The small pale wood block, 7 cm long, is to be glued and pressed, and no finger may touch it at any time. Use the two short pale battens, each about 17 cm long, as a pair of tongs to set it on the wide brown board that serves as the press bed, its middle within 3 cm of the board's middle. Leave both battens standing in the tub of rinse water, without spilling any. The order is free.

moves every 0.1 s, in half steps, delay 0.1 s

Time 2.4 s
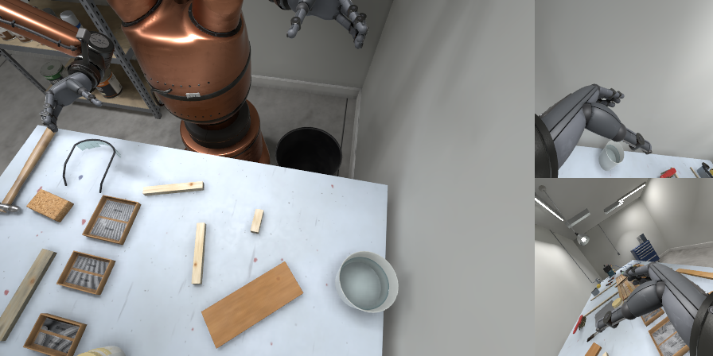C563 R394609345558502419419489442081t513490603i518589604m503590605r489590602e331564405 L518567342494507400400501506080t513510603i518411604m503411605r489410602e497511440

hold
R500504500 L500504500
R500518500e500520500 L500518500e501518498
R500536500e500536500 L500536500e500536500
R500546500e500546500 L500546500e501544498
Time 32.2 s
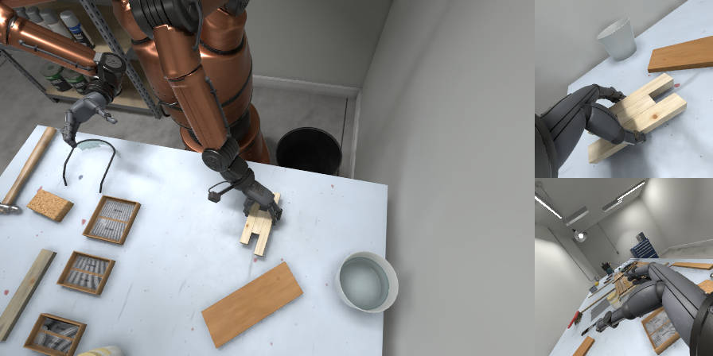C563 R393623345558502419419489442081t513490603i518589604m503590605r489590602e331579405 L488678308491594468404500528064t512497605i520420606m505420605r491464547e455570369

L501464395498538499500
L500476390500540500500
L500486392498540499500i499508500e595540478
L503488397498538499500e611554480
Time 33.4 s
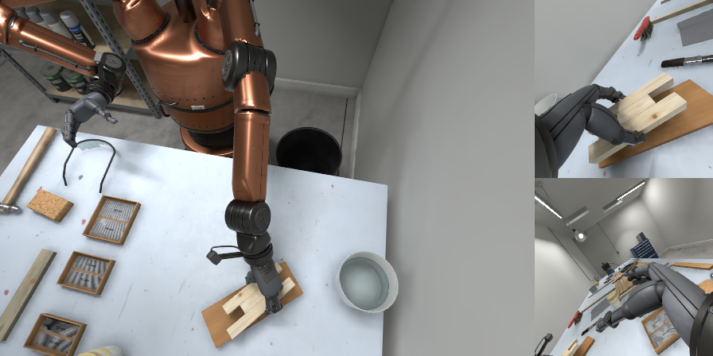C563 R394624345558502419419489442081t513490603i518589604m503590605r489590602e332579405 L487674261474594478436500577064t512497604i520420605m505419605r491464547e486601363

hold
hold
Lt502485500
L499502502
L495512505
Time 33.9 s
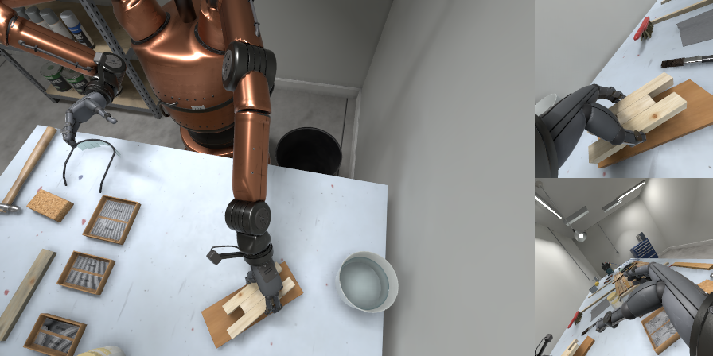C563 R394624345558502419419489442081t513490603i518589604m503590605r489590602e332579405 L487674261474594478436500577064t513497604i520420605m505420605r491464547e486601363

L492524508t501485500
L494526509
L497524505
L499520502
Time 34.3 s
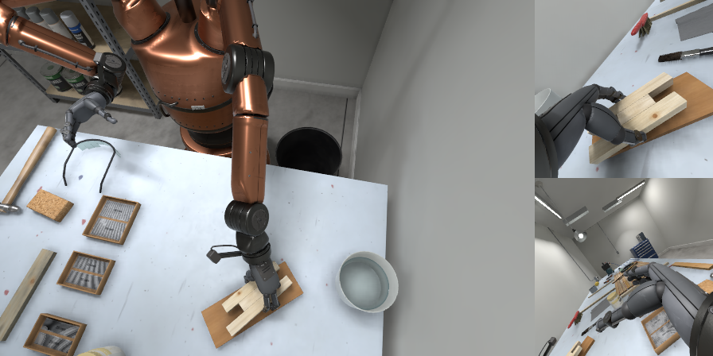C563 R393624345558502419419489442081t513490603i518589604m503590605r489590602e331579405 L486680263474594478436500577064t513497605i520420605m505420605r491464547e485603362

L500514500
Lt500485500
hold
hold
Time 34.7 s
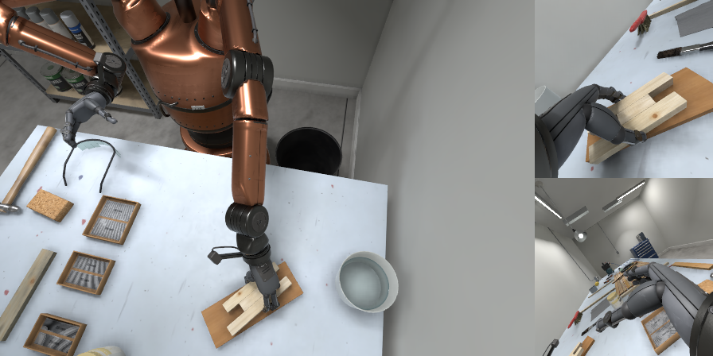C563 R393624345558502419419489442081t513490603i518589604m503590605r489590602e331579405 L486682262474594478436500577064t513497605i520420605m505420605r491464547e484605362

Lt500485499
hold
Lt500490500i500506501m500505500
Lt500497500i500502500m500501500
Lt500501500i500499500m500499500
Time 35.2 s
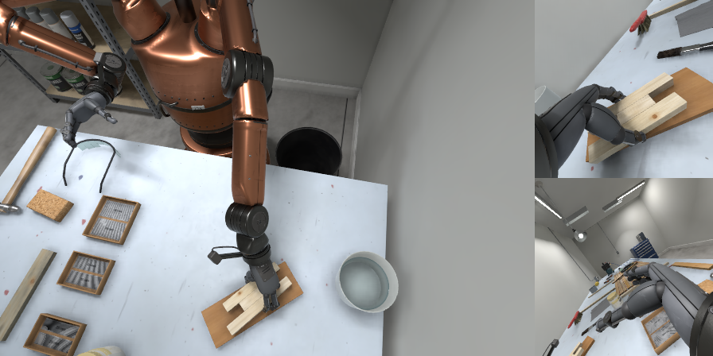C563 R394624345558502419419489442081t513490603i518589604m503590605r489590602e331579405 L486682262474594478436500577064t512497604i520420605m505419605r491464547e484605362

Lt500503500i500496500m500496500
Lt500506500i500497500m500494500
Lt501510500i500496500m500492500r500501504
Li500497500m500497500
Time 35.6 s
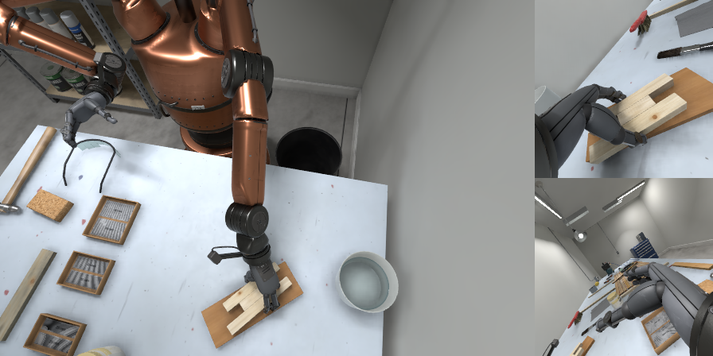C563 R393624345558502419419489442081t513490603i518589604m503590605r489590602e331579405 L486681262474594478436500577073t512502604i520417605m505415606r491464547e484605362

Lt501504500r500500505
L499496502t500501500r501501505
L499480502
L500464500r500501503
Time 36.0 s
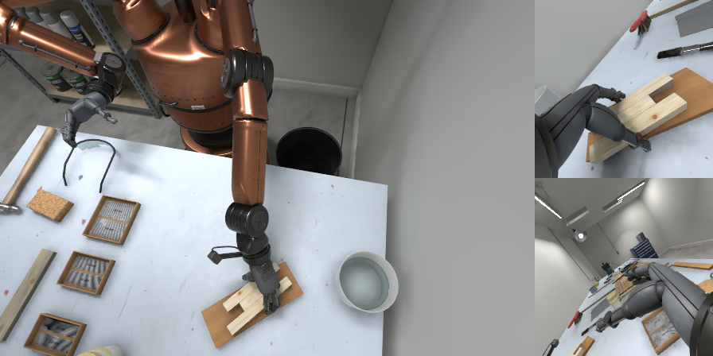C563 R394624345558502419419489442081t513490603i518589604m503590605r489590602e331579405 L486681263474594478436500577080t513508604i520414605m505413605r491465553e484603362

L500460500r500501502
L500466500
L499482502
hold
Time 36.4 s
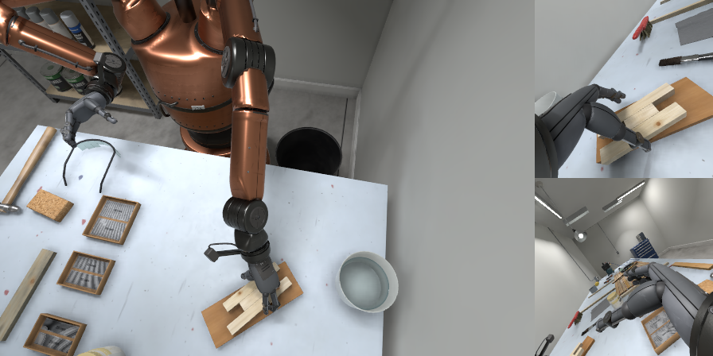C563 R393624345558502419419489442081t513490603i518589604m503590605r489590602e331579405 L486673262474594478436501576080t513508604i520414605m505413605r492466555e486597363

L500498500
hold
hold
L501500502499500502500t500499500
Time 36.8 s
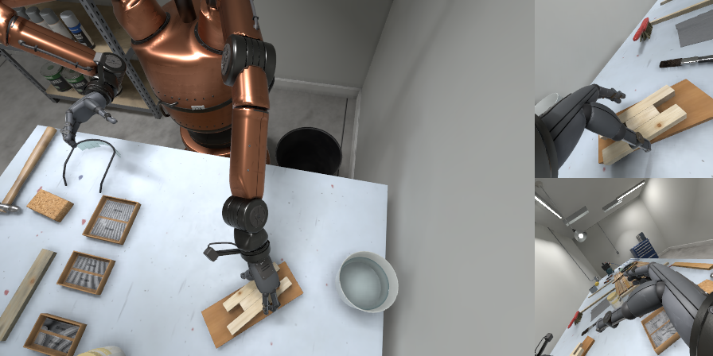C563 R394624345558502419419489442081t513490603i518589604m503590605r489590602e331579405 L486673262474594478436500577080t513508604i520414605m505413605r492466555e486597363

L510496515494502507500t500487501i500511500m500511500
L519494528489504511500t500487500
L522494533488504513500t500488500i500510500m500511500
L518498534490504514500t500491499i500509499m500511499
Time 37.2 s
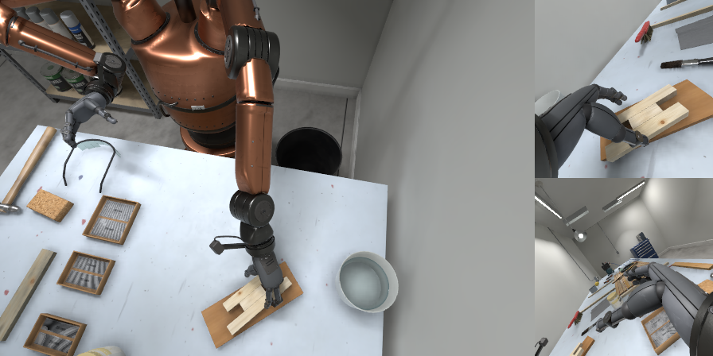C563 R394623345558502419419489442081t513490603i518589604m503590605r489590602e331579405 L489672266468591473437501578061t513497605i520424606m505422606r492466555e488589364

L518498532492504514500t500488500i500511500m500512500e449464499
L521492530490502514500t500493500i500511500m500512500e461474500
L526494528489502511500t500495500i500505500m500505500e483484502
L524496525489502510500t500501500i500501500m501500500e496492501
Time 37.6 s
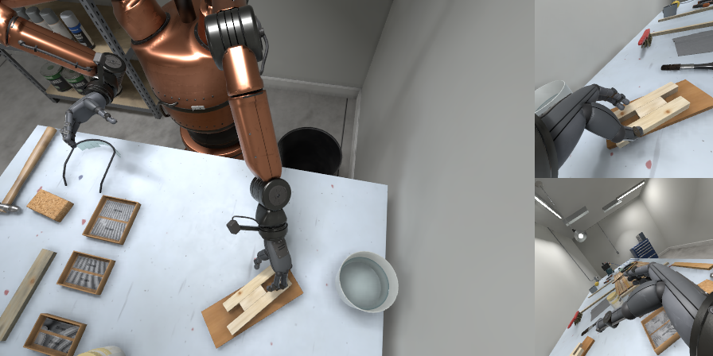C563 R393624345558502419419489442081t513490603i518589604m503590605r489590602e331579405 L493672273458585468438500579039t513487605i520435606m505435605r492466555e480583364

L512500516494500507500t500495499i500502499m500502499r500500499e500498500
L503500505t500498500i500502500m500502500r500499500e504498501
Lt500497500r500499500e504498501
Lt500501500i500499500m500499500r500500501
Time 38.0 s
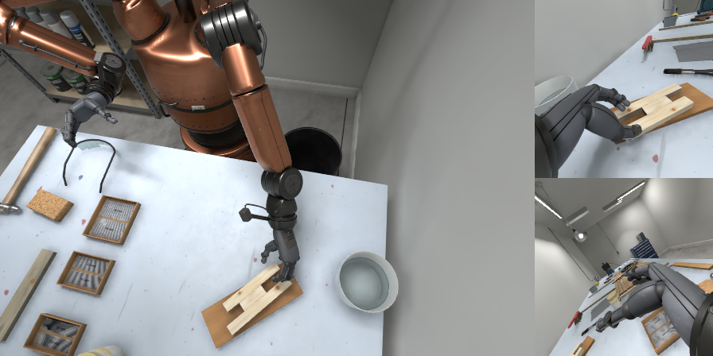C563 R393623345558502419419489442081t513490603i518589604m503590605r489590602e331579405 L495671276455582465439500579034t513484604i520437605m505437605r492466555e480582364

Lt499500500i500500501m500501500
Li499500500
Li500501500m500501500
hold
L500502500
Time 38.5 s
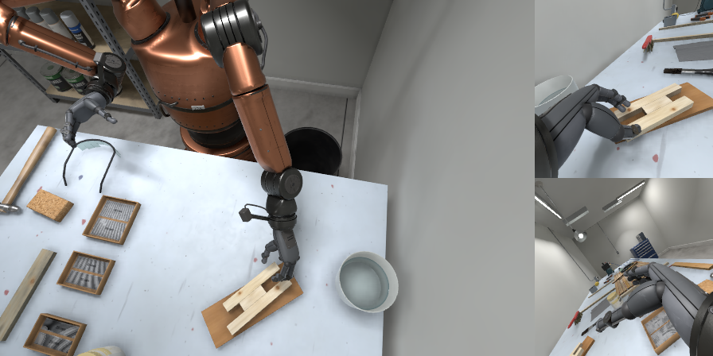C563 R393624345558502419419489442081t513490603i518589604m503590605r489590602e331579405 L495671276455582465439500579033t512484604i520438605m505438605r492466556e481582364

L501514502t501500500
L501526502
L501534502
L501538502
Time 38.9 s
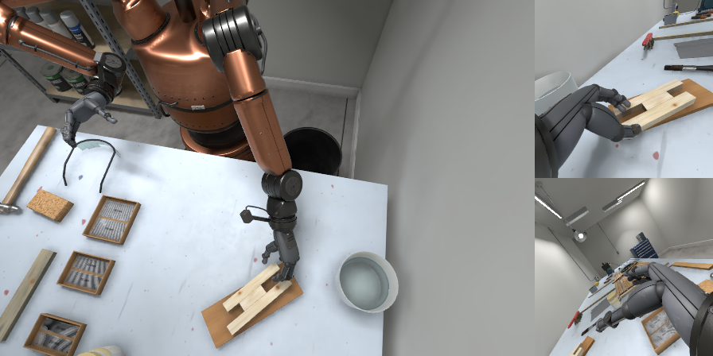C563 R394624345558502419419489442081t513490603i518589604m503590605r489590602e331579405 L495677276455582465439500579033t513484604i520438605m505438605r492466556e480586363

L501534502
L500526500
L499518502
L499516502m499497501
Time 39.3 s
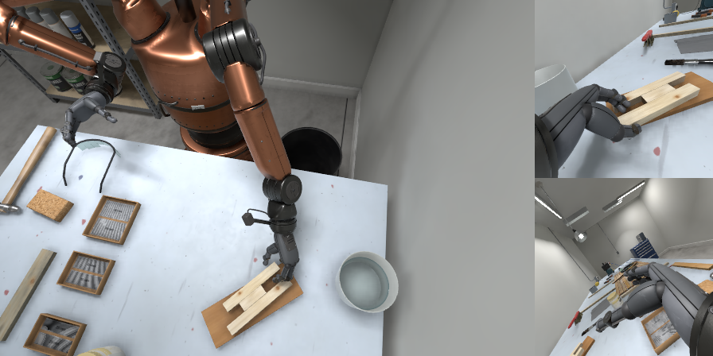C563 R393623345558502419419489442081t513490603i518589604m503590605r489590602e331579405 L496681276455582464439502579032t513484604i520438605m506440604r492466556e479590362

hold
Lm499496502
hold
Lm498495502
Lm498495502
Lm498494502
Lm498494502
L497510505m498494502
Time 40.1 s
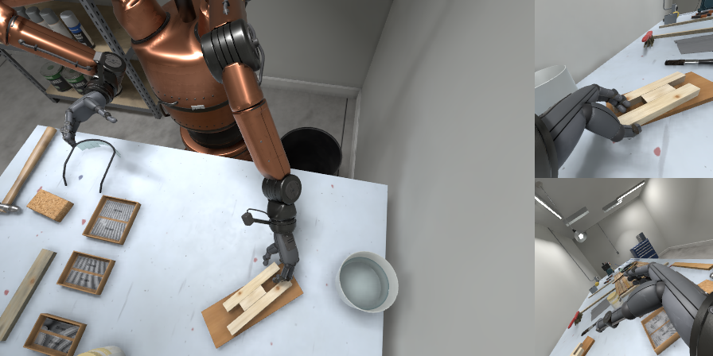C563 R393623345558502419419489442081t513490603i518589604m503590605r489590602e331579405 L496681276456582463439502579032t513484604i520438605m506439605r492466556e479591362

L496506507m498493502
L497510505
L499516502m498497501
L499518502
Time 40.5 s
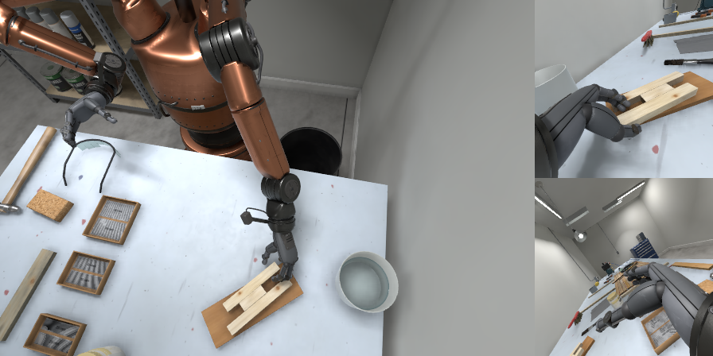C563 R393623345558502419419489442081t513490603i518589604m503590605r489590602e332579405 L495680277456582464439502579034t513484604i520438605m505435606r492466556e478590362

hold
Lm498498500
hold
Lm498499500
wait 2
L499510504m498499501
